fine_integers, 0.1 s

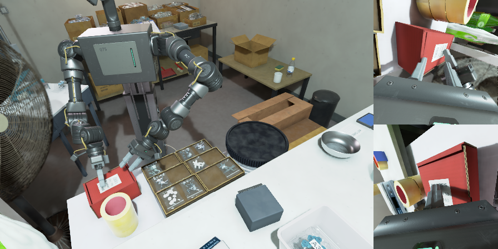R 672 -36 900, 63 14 -77, -67 -41 -62, 0. L 610 63 926, 44 -71 -55, 29 -47 84, 44. Base. Camera 1217 359 1618, -78 -3 -62, 3 100 -8
67165,-3580,90037,-21960,13422,-6740,0,60959,6279,92554,20864,5890,3186,4422,0,0,0

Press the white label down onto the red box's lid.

66369,-2286,91022,-22052,13443,-6686,0,58821,10086,96431,20863,5875,3160,4422,-6,0,-2
